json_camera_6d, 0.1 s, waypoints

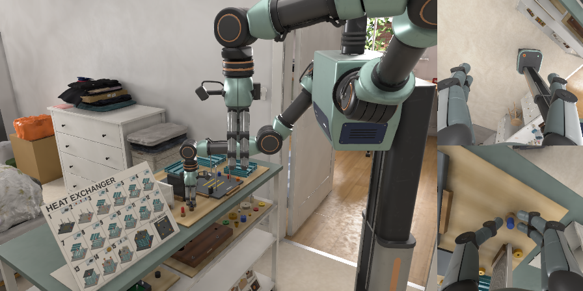R -108 235 1459, 3 94 34, -9 34 -94, 23, tips 0 -21 146, 12 20 147, -12 19 146. L 42 5 710, 3 94 34, 8 -34 94, 126, tips 0 75 145, 12 -74 147, -12 -74 147. Base. Camera 759, -3 -94 -33
{"right": {"position": [-0.108, 0.235, 1.459], "rotation": [0.995, -0.002, -0.096, -0.090, 0.339, -0.937], "gripper": 0.023, "thumb": [0.000, -0.021, 0.146], "index": [0.012, 0.020, 0.147], "middle": [-0.012, 0.019, 0.146]}, "left": {"position": [0.042, 0.005, 0.710], "rotation": [-0.996, 0.002, 0.089, 0.083, -0.337, 0.938], "gripper": 0.126, "thumb": [0.000, 0.075, 0.145], "index": [0.012, -0.074, 0.147], "middle": [-0.012, -0.074, 0.147]}, "base": [0.000, 0.000, 0.000]}

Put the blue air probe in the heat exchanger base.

{"right": {"position": [-0.109, 0.240, 1.461], "rotation": [0.995, 0.010, -0.095, -0.093, 0.337, -0.937], "gripper": 0.023, "thumb": [0.000, -0.021, 0.146], "index": [0.012, 0.019, 0.146], "middle": [-0.012, 0.020, 0.146]}, "left": {"position": [0.042, 0.006, 0.709], "rotation": [-0.996, 0.001, 0.089, 0.083, -0.337, 0.938], "gripper": 0.126, "thumb": [0.000, 0.075, 0.145], "index": [0.012, -0.074, 0.147], "middle": [-0.012, -0.074, 0.147]}, "base": [0.000, -0.001, 0.000]}
